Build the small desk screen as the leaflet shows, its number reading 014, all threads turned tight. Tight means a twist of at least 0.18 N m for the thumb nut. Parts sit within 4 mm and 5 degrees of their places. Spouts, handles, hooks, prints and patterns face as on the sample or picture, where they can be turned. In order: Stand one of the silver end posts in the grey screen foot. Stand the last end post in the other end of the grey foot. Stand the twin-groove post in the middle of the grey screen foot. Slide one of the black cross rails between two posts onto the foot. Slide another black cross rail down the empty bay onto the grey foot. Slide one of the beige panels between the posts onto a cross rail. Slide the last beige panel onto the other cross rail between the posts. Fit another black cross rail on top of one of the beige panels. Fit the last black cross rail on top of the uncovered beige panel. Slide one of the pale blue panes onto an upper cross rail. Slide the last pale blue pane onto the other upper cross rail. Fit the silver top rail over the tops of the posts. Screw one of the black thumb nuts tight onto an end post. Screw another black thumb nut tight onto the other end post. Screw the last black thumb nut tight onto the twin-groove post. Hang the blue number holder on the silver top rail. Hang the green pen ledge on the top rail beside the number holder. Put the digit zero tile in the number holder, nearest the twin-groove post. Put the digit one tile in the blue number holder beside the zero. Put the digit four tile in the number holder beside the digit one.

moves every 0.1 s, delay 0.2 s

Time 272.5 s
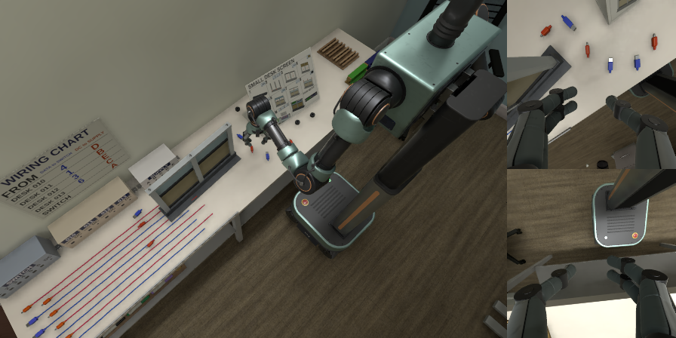C564 R662799469501600494424496435045t500469645i512530646m488530646e714708422 L509770419498600499600502501041t500530645i512471647m488471646e557725357

B490434462
B491436463
B492440465
B493447469
B494455474
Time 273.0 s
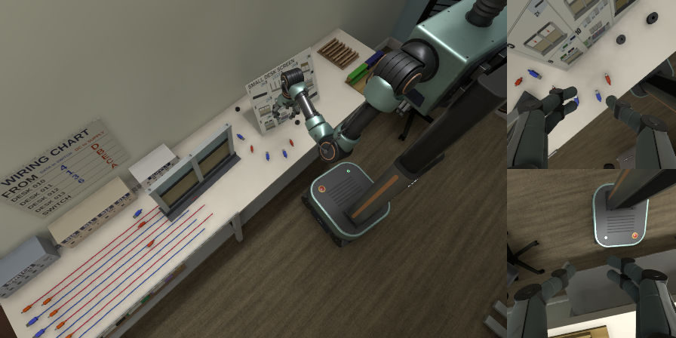C564 R700799482500600493416496446045t500469645i512530646m488530646e745708429 L542770453497600499599503488041t500530645i512471647m488471646e580725385

B495465480
B497478487
R497498498 B499490494
hold
hold
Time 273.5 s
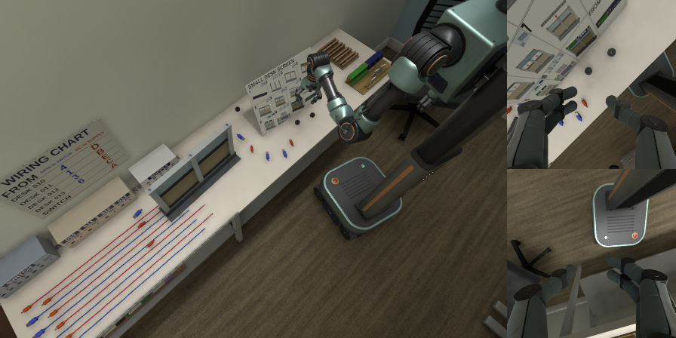C564 R724799489498600493412495453045t500469645i512530646m488530646e765708431 L565770473497600499598503480041t500530645i512471647m488471646e597725401

hold
hold
hold
hold
hold
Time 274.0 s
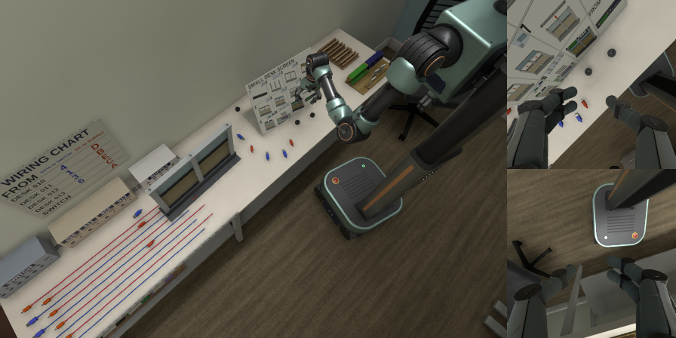C564 R724799488499600494412496453045t500469645i512530646m488530646e765708431 L564770473497600499598502480041t500530645i512471647m488471646e597725402

hold
hold
L503506502500498500500
L508514506500494500500
L516527512500489500500
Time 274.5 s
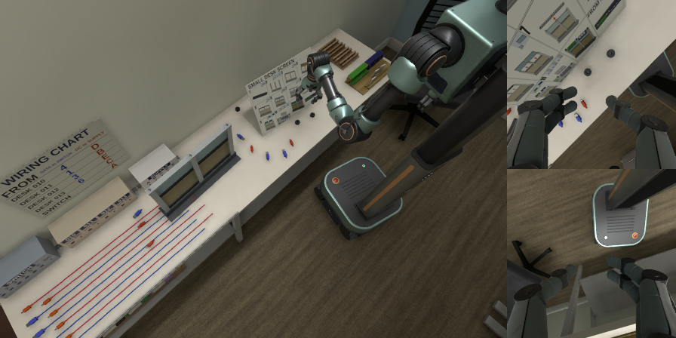C564 R725799489499600494412496453045t500469645i512530646m488530646e765708431 L565770473497600499598503480041t500530645i512471647m488471646e597725402

L521537516501486500500
L524545519501483500500
L524547520501482500500
L523546519501483500500
L520544516501485501500
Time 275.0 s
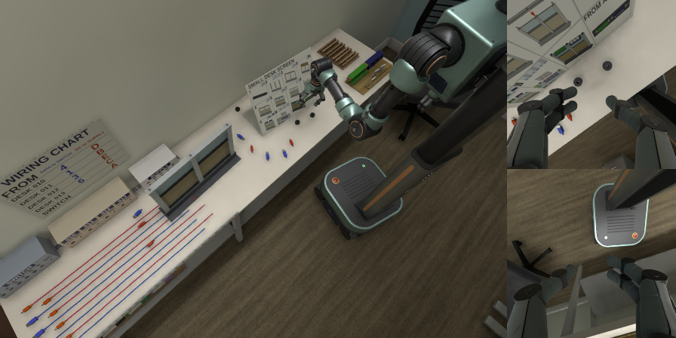C564 R725799489499600494412496453045t500469645i512530646m488530646e765708431 L572783479498600499600502496041t500530645i512471647m488471646e611730410

L514537510501490501500
L508529506501495500500
L503517502501498500500
L501509500
L500503499
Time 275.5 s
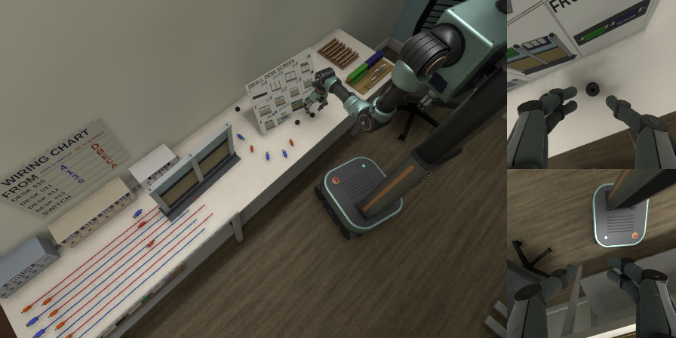C564 R725799489499600493412496453045t500469645i512530646m488530646e765708431 L582807488498600499598502522041t500530645i512471647m488471646e620731420

L500500499500500500500
hold
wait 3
L499500499
hold
hold
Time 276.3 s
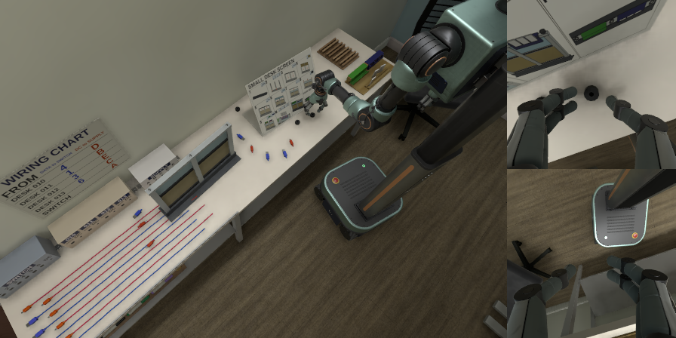C564 R725799489499600493412496453045t500469645i512530646m488530646e765708431 L582809488498600500597502523041t500530645i512471647m488471646e620731421

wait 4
L500502499t500499500i500502500m500501500
L501506499t500491498i500508498m500507498
L502511500t500498500i500502500m500502500
L502513500t500490498i500508498m500508498
L501510500t500502501i500499501m500498501
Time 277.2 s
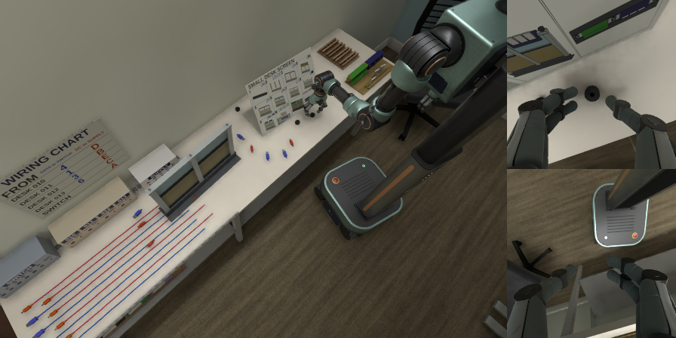C564 R725799489499600493412496453045t500469645i512530646m488530646e765708431 L582811487498600500597502523037t500528645i512473646m488473646e620731421

L500505500t500499501i500502501m500502501
L500502500t500499501i500503501m500502501
L500502500t500497501
Lt500496500i500505500m500505500
Lt500496500i500504500m500504500
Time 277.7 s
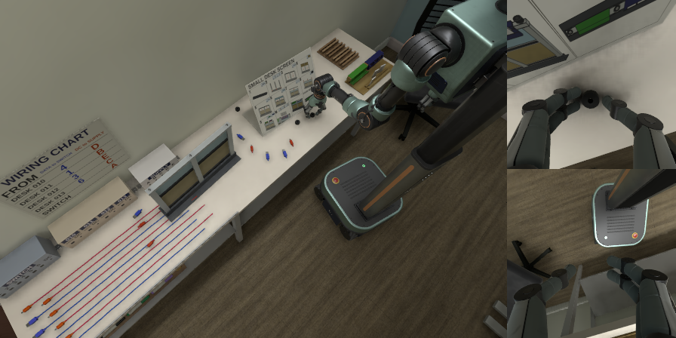C564 R725799489499600493412496453045t500469645i512530646m488530646e765708431 L582815488498600499597502523029t500523645i512478647m488477646e620730422

Lt500496500m500504500
Lt500497499i500502499m500502499
Lt500490496i500508497m500508497
Lt500483493i500513495m500513495
hold
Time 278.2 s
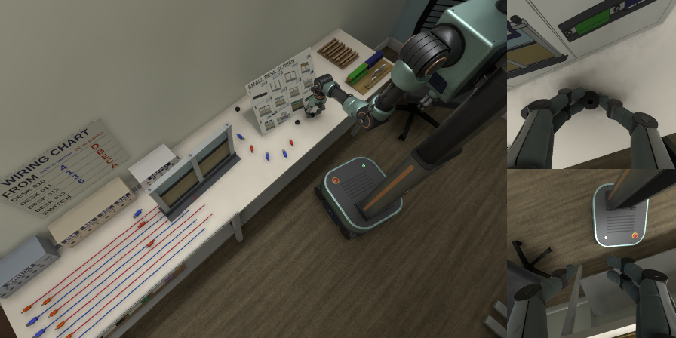C564 R725799489499600493412496453045t500469645i512530646m488530646e765708431 L582816488498600500597502523019t500519645i512483646m488482646e620730422

Li500512496
Lt500487495i500511496m500511497
L500496499t500488496m500510497
L500491499t500489496i500510497
L499483499500499500500t500489496i500509497m500509497
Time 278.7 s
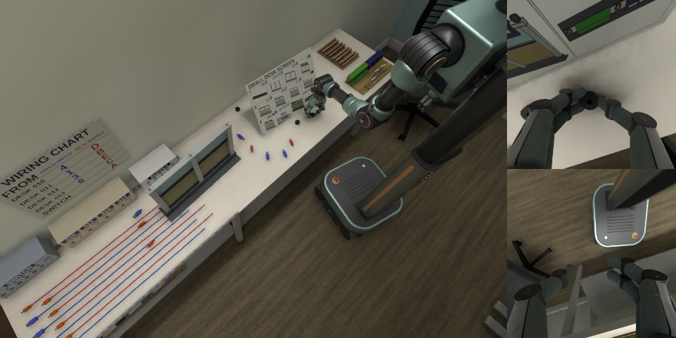C564 R725799489499600493412496453045t500469645i512530646m488530646e765708431 L582816488498600500597502523015t500516644i512485646m488483646e620730422

L496475497500497500500t500490496i500508497m500508497
L488471493500492500500t500491497i500507498m500507498
L480471489500488500500t500492497
L474475485500484500500m500506498
L470478483500481500500t500493497i500506498
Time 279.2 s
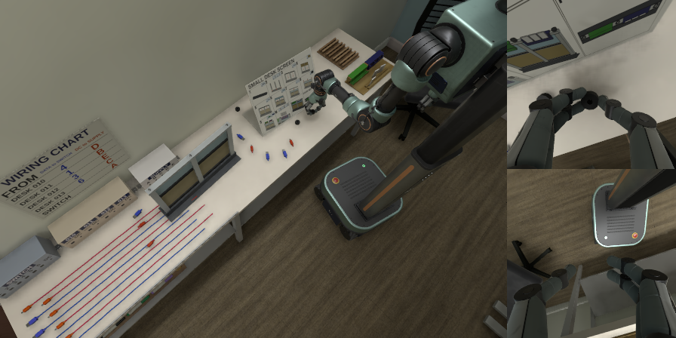C564 R725799489499600493412496453045t500469645i512530646m488530646e765708431 L580806486497600500596503528015t500517645i512485646m488483646e619731419

L468480482500480499500m500505498
L467480482500480499500
L468479483500480500500t500494498
L468479483500480500500t500493498
L468479482500480500500t500492497m500506498
